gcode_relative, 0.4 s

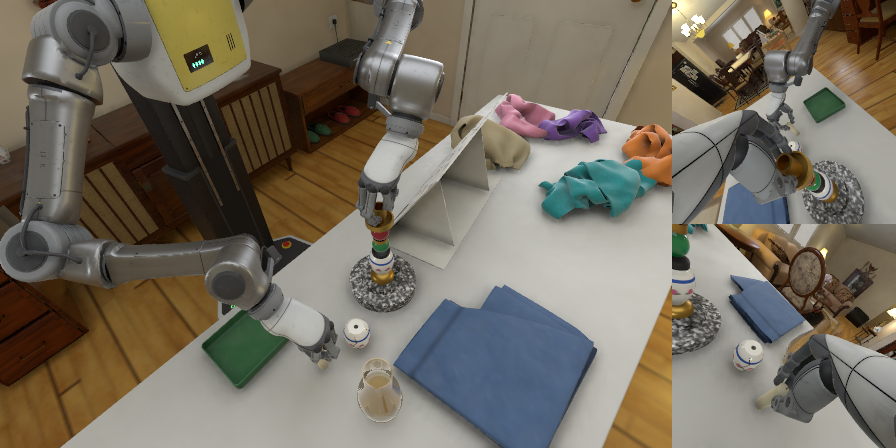R 594 -365 865, 0 0 -100, 99 10 0, 14, tips 16 33 134, 25 62 135, 6 64 135, -11 47 61. L 615 -125 1032, 0 2 -100, 9 100 2, 30, tips 15 -28 133, 26 -74 135, 7 -75 135, -11 -44 62. Camera 848 -564 1492, -44 56 -70, 85 51 -12

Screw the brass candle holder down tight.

T1 G91 G1 X0.2 Y0.1 Z-0.2 A0.0 B0.0 C0.0 S0.0
T2 G91 G1 X-0.8 Y-0.3 Z0.0 A0.2 B-0.1 C38.3 S33.4
T2 M100 (thumb) 0.0 0.9 0.1
T2 M100 (index) 0.0 -1.5 0.7
T2 M100 (middle) 0.0 -1.6 1.2
T2 M100 (ring) 0.0 1.2 7.4
